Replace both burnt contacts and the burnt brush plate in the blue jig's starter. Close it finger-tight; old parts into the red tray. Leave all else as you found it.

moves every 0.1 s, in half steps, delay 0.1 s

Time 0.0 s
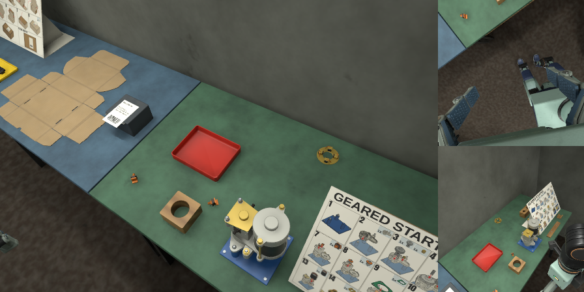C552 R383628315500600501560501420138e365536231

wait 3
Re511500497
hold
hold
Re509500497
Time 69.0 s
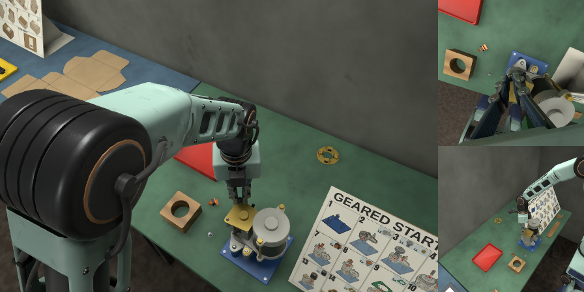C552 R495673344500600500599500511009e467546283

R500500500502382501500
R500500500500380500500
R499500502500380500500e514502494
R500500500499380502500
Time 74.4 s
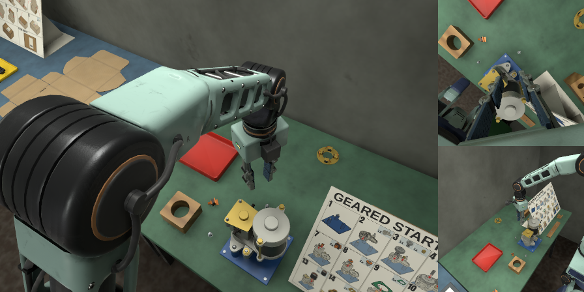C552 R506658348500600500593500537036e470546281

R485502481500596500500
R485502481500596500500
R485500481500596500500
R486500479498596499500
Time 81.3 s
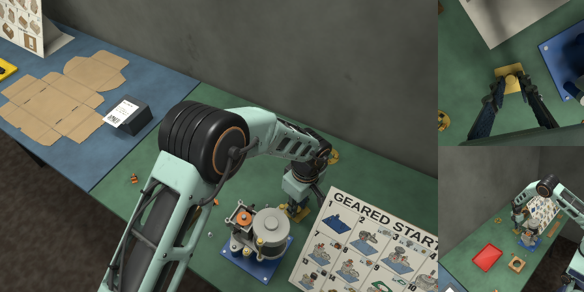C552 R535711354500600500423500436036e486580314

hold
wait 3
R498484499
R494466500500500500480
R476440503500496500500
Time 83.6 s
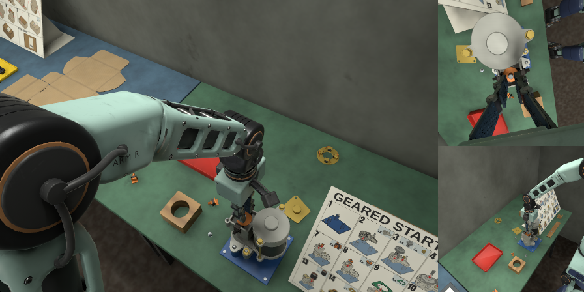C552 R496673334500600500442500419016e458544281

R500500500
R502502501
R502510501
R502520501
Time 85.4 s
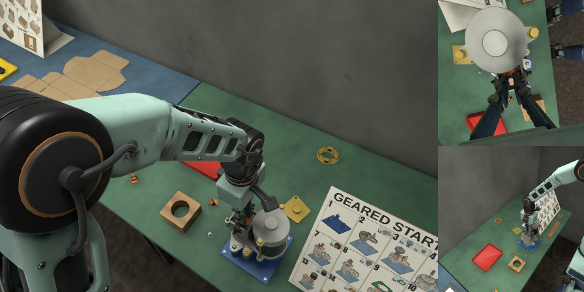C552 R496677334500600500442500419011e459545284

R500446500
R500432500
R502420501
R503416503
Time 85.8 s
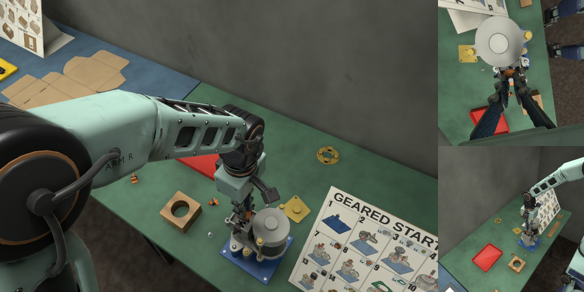C552 R496664334500600500442500419011e456541275

R517430514
R535452528
R562476549
R584494567
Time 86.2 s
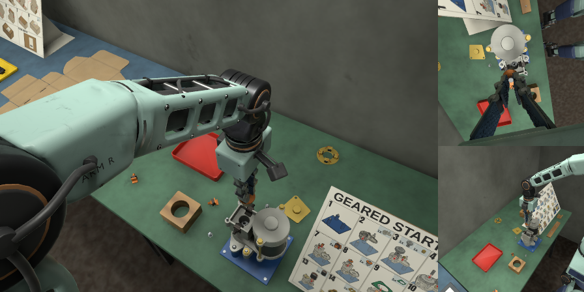C552 R502651338500600500442500419011e457542277

R597502577
R602502581
R602502575
R608506568
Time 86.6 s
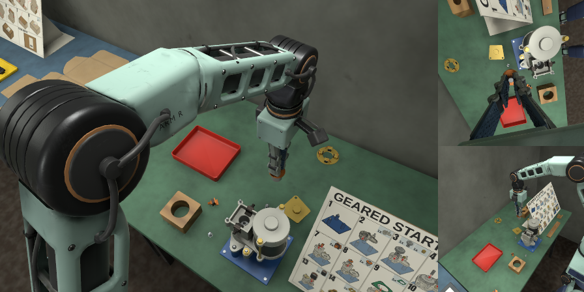C552 R523651355499600499442498419011e470554296

R614520545
R617536516
R611548481
R604556456
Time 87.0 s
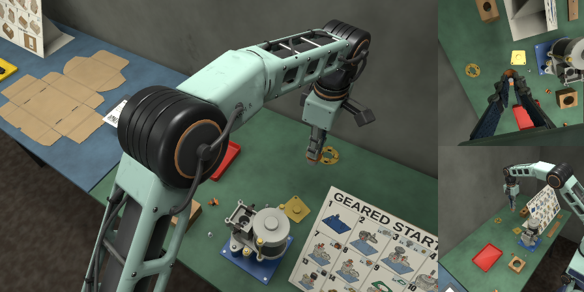C552 R547656362499600499442499419011e486570305

R599560441
R593562437
R594562436
R591560439
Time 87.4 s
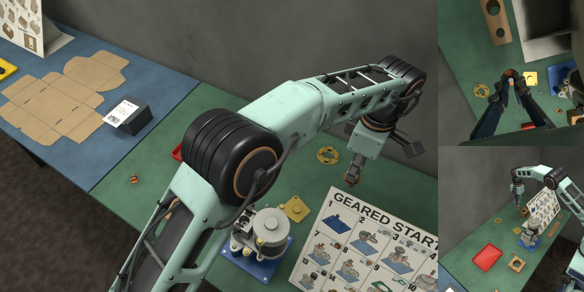C552 R568670350499600500442499419011e500579302

R580552446
R564544457
R540534473
R519526487
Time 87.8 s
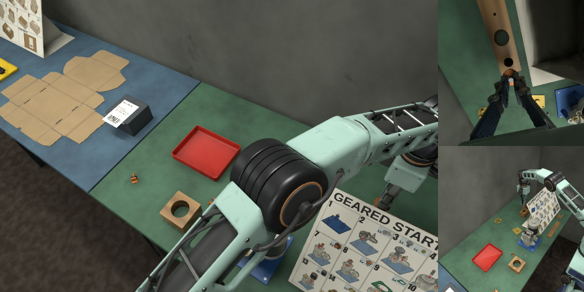C552 R583680340499600500442499419011e509588299

R506512496501500498500
hold
hold
hold
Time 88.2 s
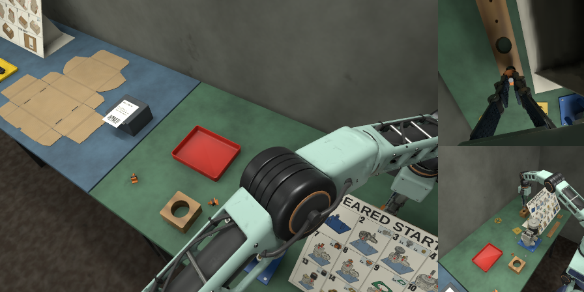C552 R586683338500600500442500419011e511590299

R499508502
R499518504
R499524504
R499524502
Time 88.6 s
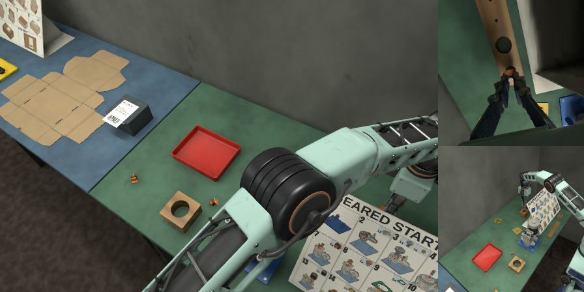C552 R586686338500600500442500419011e511591299

R500522500
R500518500
R500508500
hold
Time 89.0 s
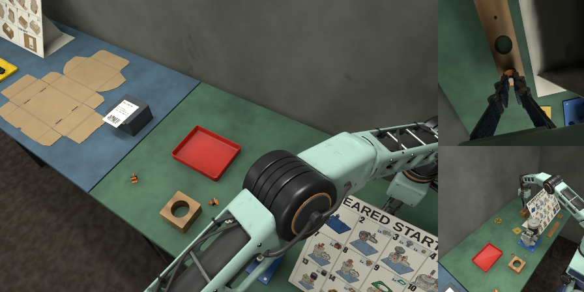C552 R586690339500600500442500419011e512593300

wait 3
R500500500
R500502500
R500506500
R500510500
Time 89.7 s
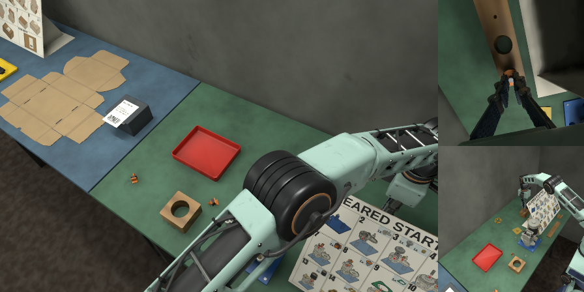C552 R586691339500600500442500419011e512593300

R500512500
R500512500
R500510500
R500510500
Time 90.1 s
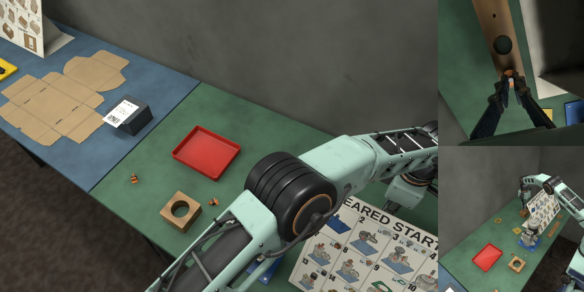C552 R586693339500600500442500419011e512594300

R500510500
R500510500
R500510500
R500510500
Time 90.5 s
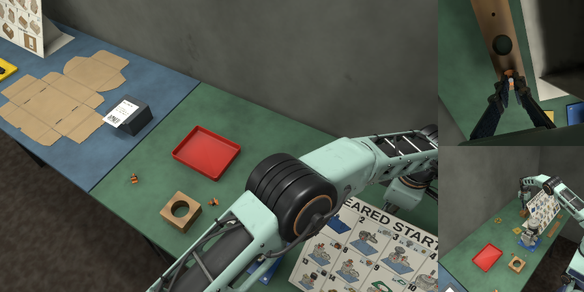C552 R586696339500600500442500419011e513596300

R500508500
R500508500
hold
R500500500
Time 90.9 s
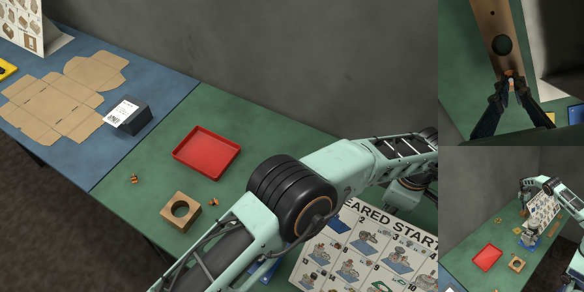C552 R586697339500600500442500419011e513597300

hold
hold
hold
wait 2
R500500500500500500513
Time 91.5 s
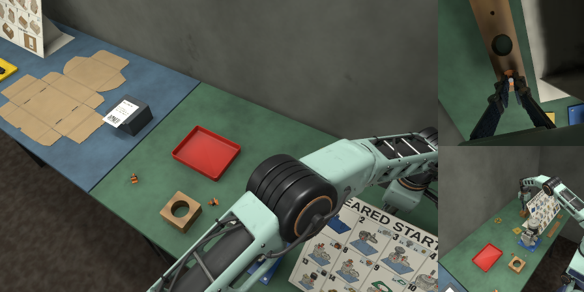C552 R586697339500600500442500419011e513596300

hold
hold
hold
hold
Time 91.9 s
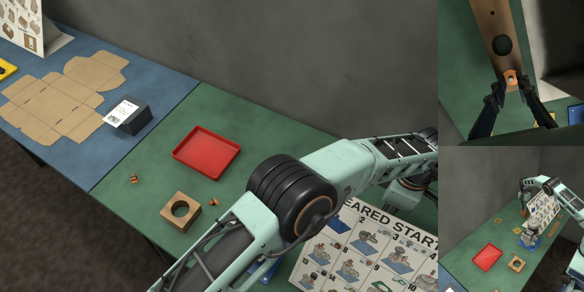C552 R586697339500600500442500419024e513596300

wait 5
R499484502
R497470503500500500508
R482458515
R462454532
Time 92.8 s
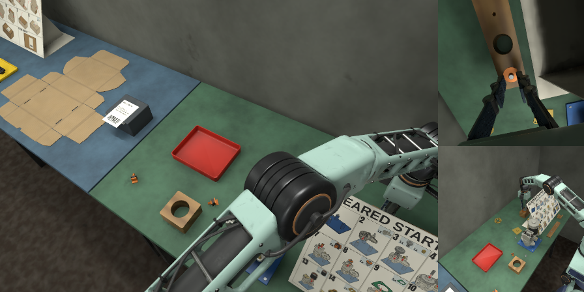C552 R584692340500600500442501419032e511593300

R437446553
R420442565
R410438572
R407436575
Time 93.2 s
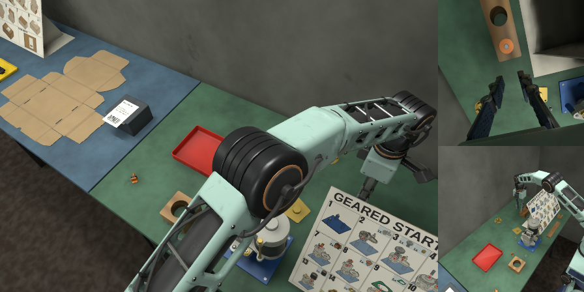C552 R568679353501600501442501419032e499582305

R405436573
R404440564
R393448539
R382460507
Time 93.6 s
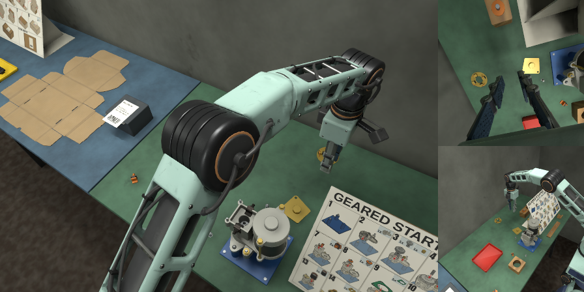C552 R547667366501600500442501419032e485572308

R379474470
R385488440
R390496425
R393498422
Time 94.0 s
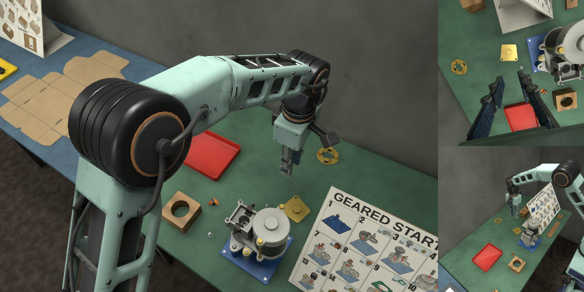C552 R521663355501600501442501419032e468554296

R401500429
R415504437
R443522456
R469540478
